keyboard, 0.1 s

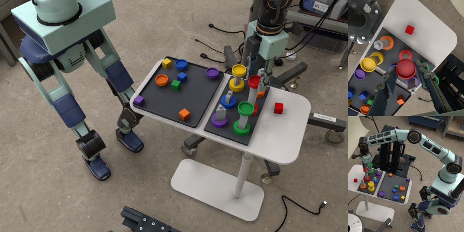R 214 656 636, 0 100 0, 43 0 -90, 45. Base. Camera 1519, -4 79 61, 100 6 0

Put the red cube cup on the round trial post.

> f1 z14
